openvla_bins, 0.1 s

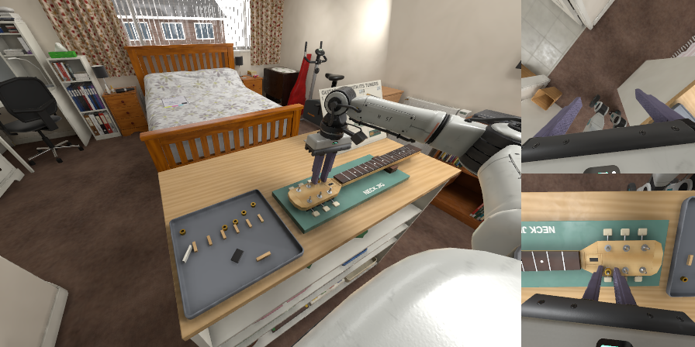R 200 18 620, 0 78 62, -94 20 -26, 25. L -470 175 204, 0 79 62, 17 -61 77, 128. Base. Camera 466, 0 -78 -62

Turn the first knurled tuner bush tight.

128 128 128 128 119 120 0 128 128 128 128 128 128 255 128 128 128
